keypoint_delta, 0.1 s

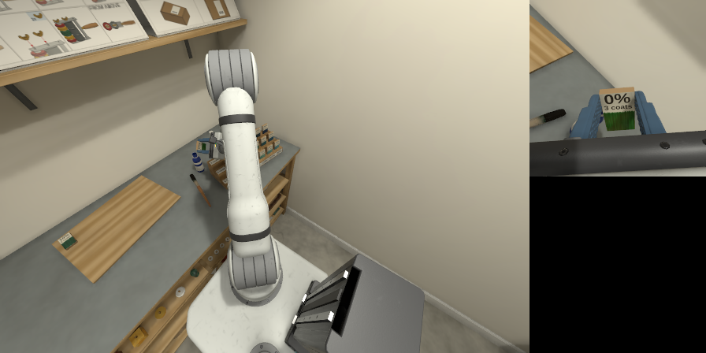R -293 527 629, -91 27 33, 8 -65 75, 39. Base. Camera 1574, 0 76 65, 100 0 0

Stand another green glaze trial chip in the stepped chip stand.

R531502499506470555541513547 B500500500
